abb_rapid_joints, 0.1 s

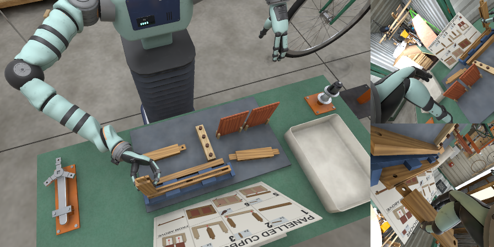R joints 77 59 -99 90 -60 -41 82, 654 -178 191, 100 -3 2, 3 100 -2, 31, tips 13 17 104, 17 61 105, 3 61 105. L joints 76 96 -39 129 118 -99 87, 407 281 365, 0 0 -100, -100 0 0, 81, tips 13 10 103, 18 -89 104, 3 -90 105. Torso joints 292. Base. Camera 814 -98 832, -44 12 -89, 29 96 -2
T_ROB_R: MoveAbsJ [77.2,59.0,-99.1,89.7,-60.0,-41.0,81.9], vmax, fine, tool0;
T_ROB_R: g_MoveTo 31.0;
T_ROB_R: Set_thumb [12.7,17.1,104.3];
T_ROB_R: Set_index [17.0,60.6,105.0];
T_ROB_R: Set_middle [3.4,60.8,105.0];
T_ROB_L: MoveAbsJ [75.6,96.1,-39.1,129.0,118.5,-98.9,87.0], vmax, fine, tool0;
T_ROB_L: g_MoveTo 80.6;
T_ROB_L: Set_thumb [12.7,10.3,103.3];
T_ROB_L: Set_index [17.8,-89.0,104.3];
T_ROB_L: Set_middle [3.5,-89.5,105.3];
Set_torso [291.6];
Set_base [0.0,0.0,0.0];

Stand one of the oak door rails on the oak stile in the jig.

T_ROB_R: MoveAbsJ [77.0,58.8,-99.0,89.5,-60.0,-41.2,81.9], vmax, fine, tool0;
T_ROB_R: g_MoveTo 16.2;
T_ROB_R: Set_thumb [14.0,36.6,99.3];
T_ROB_R: Set_index [16.8,48.4,102.3];
T_ROB_R: Set_middle [3.6,53.9,103.1];
Set_base [0.0,-0.1,0.0];
